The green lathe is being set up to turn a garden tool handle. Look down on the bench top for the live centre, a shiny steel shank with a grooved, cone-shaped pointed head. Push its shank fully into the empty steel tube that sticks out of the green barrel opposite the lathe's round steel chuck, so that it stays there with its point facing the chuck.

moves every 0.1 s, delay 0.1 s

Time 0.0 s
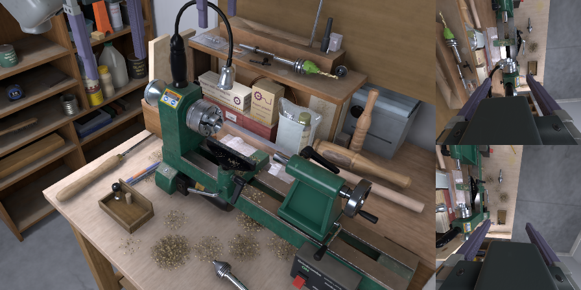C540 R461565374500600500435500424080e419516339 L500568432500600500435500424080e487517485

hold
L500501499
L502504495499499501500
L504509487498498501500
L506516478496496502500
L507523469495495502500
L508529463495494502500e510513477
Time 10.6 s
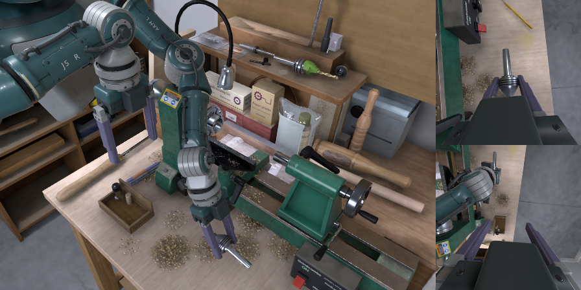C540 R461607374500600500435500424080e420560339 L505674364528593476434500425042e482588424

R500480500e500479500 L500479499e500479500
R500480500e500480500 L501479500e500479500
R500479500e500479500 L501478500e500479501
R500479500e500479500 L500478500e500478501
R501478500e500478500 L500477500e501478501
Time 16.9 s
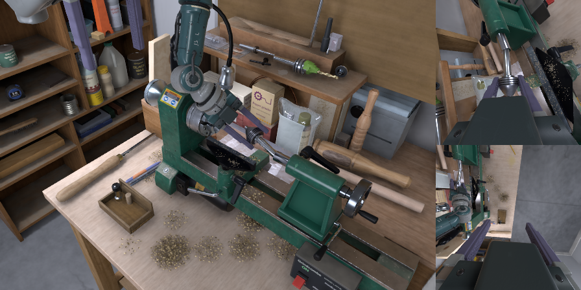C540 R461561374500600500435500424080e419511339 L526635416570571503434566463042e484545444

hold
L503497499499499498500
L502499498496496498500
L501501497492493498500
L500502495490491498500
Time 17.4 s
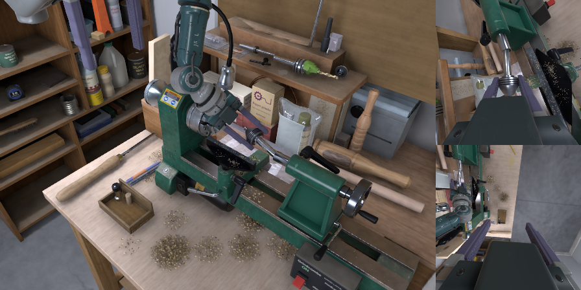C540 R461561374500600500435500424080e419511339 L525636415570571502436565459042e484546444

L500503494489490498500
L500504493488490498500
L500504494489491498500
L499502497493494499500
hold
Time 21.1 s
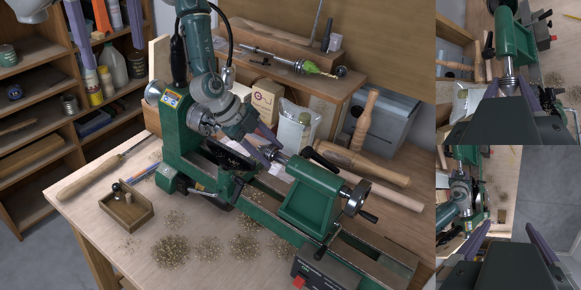C540 R461560374500600500435500424080e419511339 L534639404566575494442545432042e479550438

L500498500
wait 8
L501500500500500500511
hold
hold
hold
hold
hold
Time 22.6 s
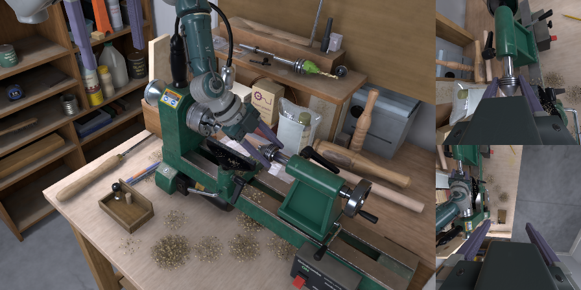C540 R461560374500600500435500424080e419511339 L535639404566575494442545432049e479549438

L496497500
L490491502
L484483503
L478475501
L476470496
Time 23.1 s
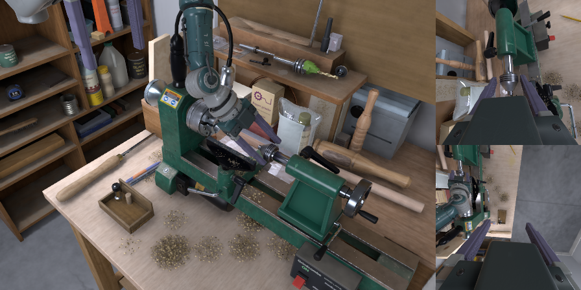C540 R461560374500600500435500424080e419511339 L531635404566575494442545432053e483547442

L476470488
L479474484
L484479484e504492491
L490486489
L495494494
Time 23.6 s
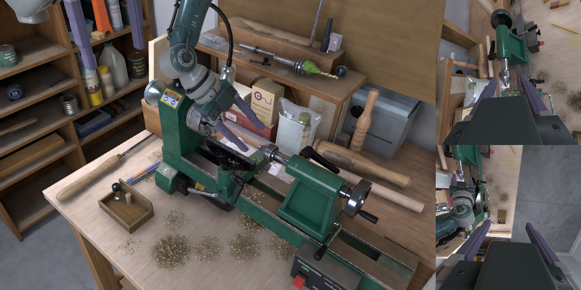C540 R461560374500600500435500424080e419511339 L519620398566575493442545432053e488540444

L498499499501500500500
hold
hold
hold
hold
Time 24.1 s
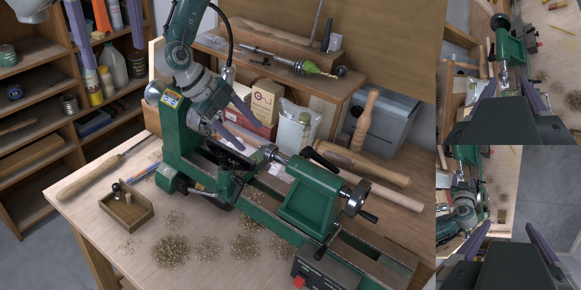C540 R461560374500600500435500424080e419511339 L518619398566575494442546433053e488540443

hold
hold
hold
hold
hold
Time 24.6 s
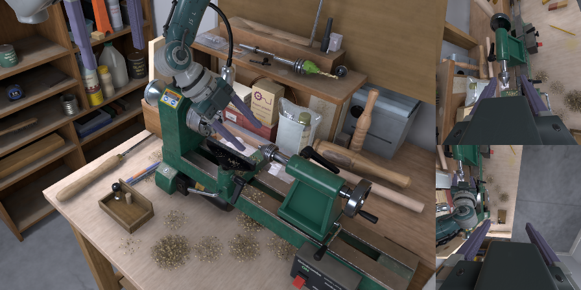C540 R461560374500600500435500424080e419511339 L518619398566575494442546433053e488540443

done
